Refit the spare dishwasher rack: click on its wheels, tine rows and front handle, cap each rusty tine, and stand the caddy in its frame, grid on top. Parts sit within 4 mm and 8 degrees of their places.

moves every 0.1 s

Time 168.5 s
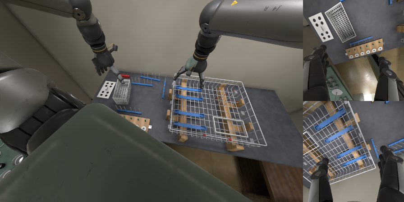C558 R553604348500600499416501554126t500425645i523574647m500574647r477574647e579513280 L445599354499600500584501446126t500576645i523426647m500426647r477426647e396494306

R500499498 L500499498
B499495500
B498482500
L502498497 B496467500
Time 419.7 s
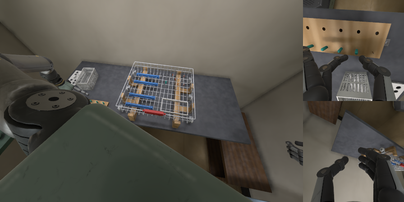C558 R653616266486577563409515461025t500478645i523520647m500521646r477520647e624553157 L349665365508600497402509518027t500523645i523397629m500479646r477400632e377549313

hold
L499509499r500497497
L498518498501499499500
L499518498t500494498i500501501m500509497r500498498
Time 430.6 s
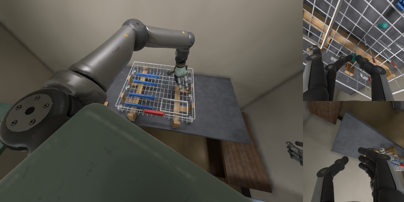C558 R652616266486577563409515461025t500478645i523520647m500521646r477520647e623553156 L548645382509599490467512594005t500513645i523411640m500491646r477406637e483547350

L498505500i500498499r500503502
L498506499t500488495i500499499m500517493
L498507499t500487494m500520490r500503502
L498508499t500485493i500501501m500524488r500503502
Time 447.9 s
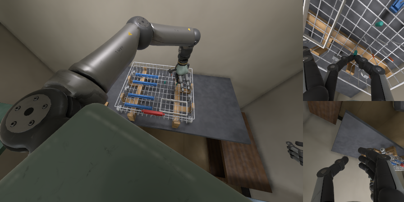C558 R652616266486577563409515461025t500478645i523520647m500521646r477520647e622553156 L548640382503600491467510594000t500511645i523397629m500495647r477399630e487544348

Lt500495500
Lt500498499m500504498r500499499
Lt500497498i500502502m500507497r500501501
Lt500497498i500504504r500503502
Li500505504r500503503
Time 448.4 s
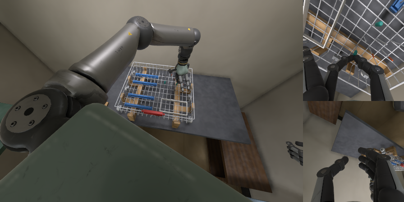C558 R652616266486577563409515461025t500478645i523520647m500521646r477520647e622553156 L548640382503600491467510594000t500510645i523399631m500495647r477400632e487544348

Li500504504r500503502
L498500498i500503503r500505504
Li500503503
Li500502501r500505503
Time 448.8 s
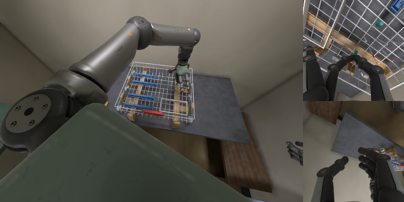C558 R652616266486577563409515461025t500478645i523520647m500521646r477520647e622553156 L548640381503600491467510594000t500510645i523403634m500496647r477405635e487544348

Lr500502502
Lm500505498r500502501
Lr500502501
L498500498r500498498
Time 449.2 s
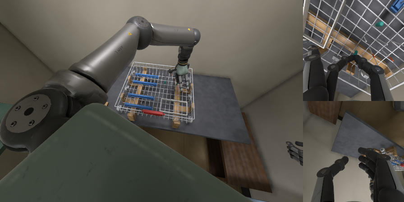C558 R652616266486577563409515461025t500478645i523520647m500521646r477520647e622553156 L548640381503600491467510594000t500510645i523409638m500496647r477409639e487544348

L497501497r500495496
L497502497t500496498i500495496m500506497
L498504498t500490495m500515492
L498506498t500484492i500497498m500524486r500497498
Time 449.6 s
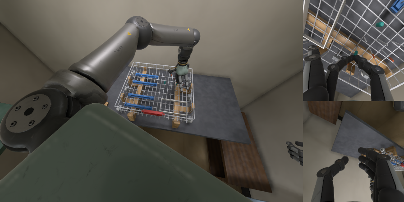C558 R652616266486577563409515461025t500478645i523520647m500521646r477520647e623553156 L548640381503600491467509594000t500509644i523408638m500496646r477409638e487544349

L498508497t500484492i500500499m500523486r500499500
L498510497t500486493i500501501m500522487r500501500
L498511497t500485493i500502501m500523486r500502501
L497512497i500506504r500504503
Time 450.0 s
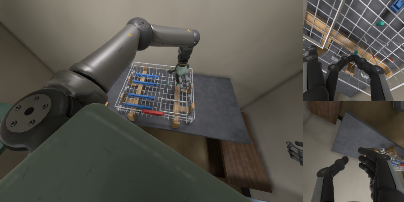C558 R653616266486576563409515461025t500478645i523520647m500521646r477520647e623553157 L549641382503600492467509594000t500507643i523408638m500496646r477410639e487545349

L497512496499500500500i500503502m500524486r500507504
Lt500486494m500525486r500506503
Lr500502501
Lr500503501
Lr500504502
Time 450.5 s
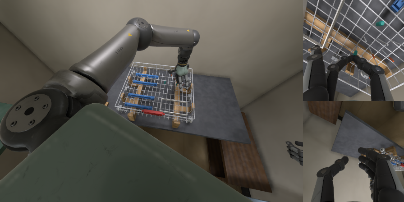C558 R653616266486576563409515461025t500478645i523520647m500521646r477520647e623553157 L549641382504600492467509594000t500507643i523413642m500496646r477416642e487545349

L497513496r500504502
L497515496r500504502
L497516496r500503501
L497518496t500486494
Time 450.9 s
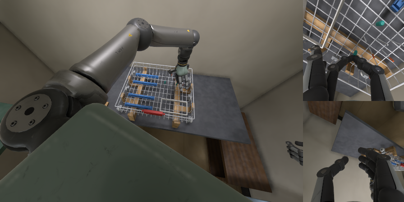C558 R653616266486576563409515461025t500478645i523520647m500521646r477520647e623553158 L549641383504600492467509594000t500507642i523413641m500496646r477421645e488545350

L497519496r500502501
hold
Lt500488496m500523488
Lt500492498i500497498m500517492r500498499
Lt500497500i500495496m500511496r500494497
L497514496t500498501i500496497m500509497r500492496
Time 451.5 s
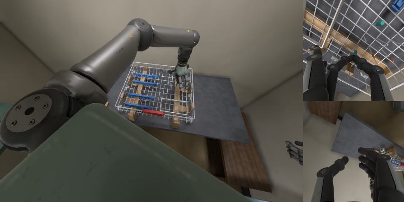C558 R653616267486576563409515461025t500478645i523520647m500521646r477520647e623553158 L549642383504600492467509594000t500507642i523413641m500495646r477420644e488546350

L497503495t500504502i500496497m500501499r500488493
L494492495i500490493m500498499r500487491
L486485496t500508502m500491500r500484489
L474480498501499500500t500510501i500485488m500488500r500487490
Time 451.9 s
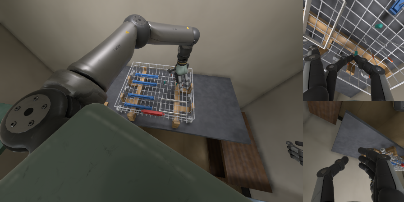C558 R652616266486577563409515461025t500478645i523520647m500521646r477520647e622553156 L546638381503600491467510594000t500511644i523407637m500493646r477406636e483543350

L458481500504498500500t500512501i500490492m500486501r500492494
L445485503506498500500t500510500r500497497
L438490505506498500500r500497497e438487508
L435493505506497500500r500497497
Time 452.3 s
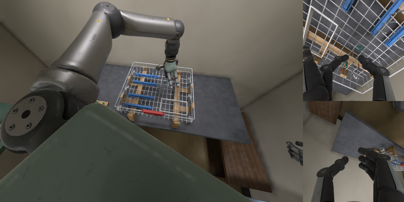C558 R652616266486576563409515461025t500478645i523520647m500521646r477520647e623553157 L525632383503600499464502593025t500522645i523398630m500480647r477400631e458536355

L437494504506497500500
L436495503506498500500
L436496502506498500500
L435497501505497500500
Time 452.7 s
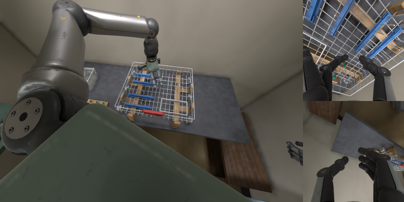C558 R653616266486576563409515461025t500478645i523520647m500521646r477520647e623553156 L497629384503600509461493592027t500523645i523398629m500479647r477400631e429536352

L435498500504497500500e444503480
L434499500503498500500
L436498499503498500500
L436499497502497500500
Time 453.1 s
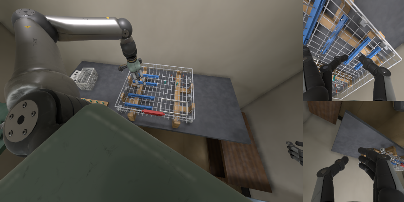C558 R653616266486576563409515461025t500478645i523520647m500521646r477520647e623553157 L469628384503599514457488590027t500523645i523397629m500479647r477400631e404539341

L436500495501497500500
L435502494501497500500
L437503493500497500500
L437506491499497500500
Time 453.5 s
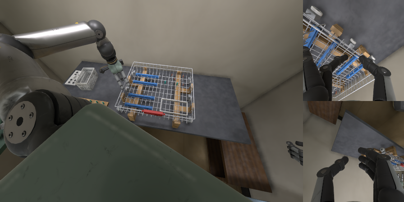C558 R653616266486576563409515461025t500478645i523520647m500521646r477520647e624553157 L441629382503599515453488588027t500523645i523397629m500479647r477400631e385548324

L438510490498498500500
L438513489497498499500e477510464
L440515488497497499500e482500469
L440518486496497500500e486492475
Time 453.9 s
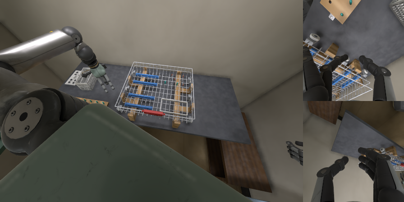C558 R653616266486577563409515461025t500478645i523520647m500521646r477520647e624553157 L414635377504599511450493586027t500523645i523397629m500479647r477400631e374553308

L442521486495497500500e490487481
L444525485495497500500e493486487
L444528484494498500500e496491494
L446530484494498500500
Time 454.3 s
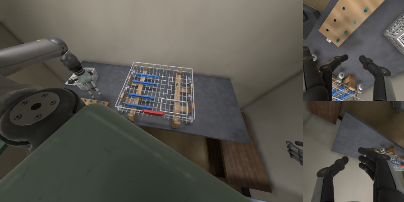C558 R653616266486577563409515461025t500478645i523520647m500521646r477520647e624553157 L388646371504600502447500585027t500523645i523397629m500479647r477400631e372548302

L448532484494497500500
L451531484494497500500
L459528486494498500500
L468525489495499501500
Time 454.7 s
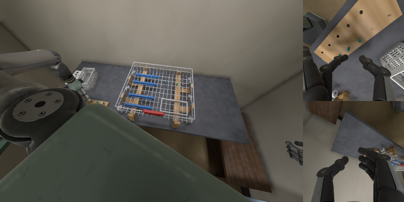C558 R653616266486577563409515461025t500478645i523520647m500521646r477520647e624553157 L368660364505600493444509582027t500523645i523397629m500479647r477400631e374549307

L480519493
L489512496
hold
hold
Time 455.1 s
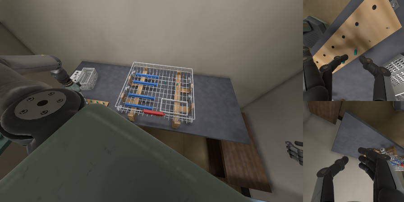C558 R653617266486577563409515461025t500478645i523520647m500521646r477520647e624553157 L361666362504599491443510582027t500523645i523397629m500479647r477400631e375550310

L500499499
hold
hold
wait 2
L501499499
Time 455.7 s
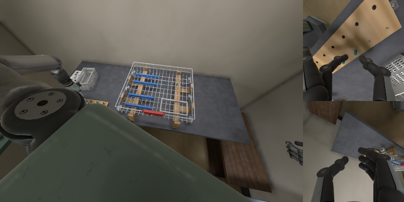C558 R653617266486577563409515461025t500478645i523520647m500521646r477520647e624553157 L361666362504600491443510582027t500523645i523397629m500479647r477400631e375550310

L502499499
hold
hold
L500508499500499499500t500499500m500502500r500498498
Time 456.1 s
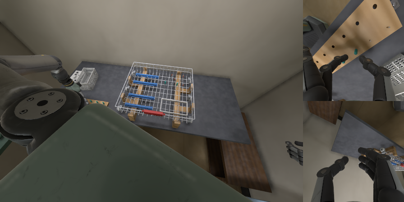C558 R653617266486577563409515461025t500478645i523520647m500521646r477520647e624553157 L362666362504600491443510582027t500523645i523397629m500479647r477400631e375550310

L500516498m500502499
L499516499501500500500t500495499i500501501m500509497r500499499
L499511499t500499500i500500499m500501500r500497497
L500506498t500498499m500504499r500497497
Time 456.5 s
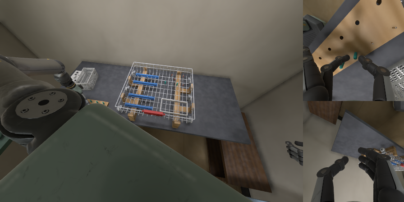C558 R653617266486577563409515461025t500478645i523520647m500521646r477520647e624553157 L362672362505600492443510581020t500521644i523398629m500484645r477401632e377552313

Lt500500501m500497501r500496496
Li500498498r500497498
Li500498498
Lr500496496
